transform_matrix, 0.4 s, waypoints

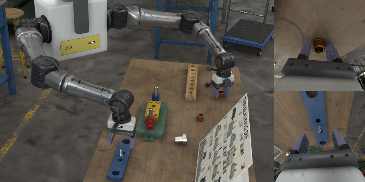R 680 -131 86, 0 0 -100, -68 -73 0, 72. L 513 547 22, 0 1 -100, 21 98 1, 47. Base. Camera 1745 -788 1003, -72 49 -49, 55 84 3
right matrix: 0.731 -0.683 -0.002 0.680 -0.683 -0.731 0.000 -0.131 -0.001 0.001 -1.000 0.086; gripper: 0.072
left matrix: -0.978 0.210 -0.002 0.513 0.210 0.978 0.007 0.547 0.003 0.007 -1.000 0.022; gripper: 0.047
base: 0.000 0.000 0.000

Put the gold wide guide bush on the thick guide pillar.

right matrix: 0.731 -0.683 -0.002 0.680 -0.683 -0.731 0.000 -0.130 -0.001 0.001 -1.000 0.086
left matrix: -0.978 0.210 -0.002 0.513 0.210 0.978 0.007 0.547 0.003 0.006 -1.000 0.021; gripper: 0.007
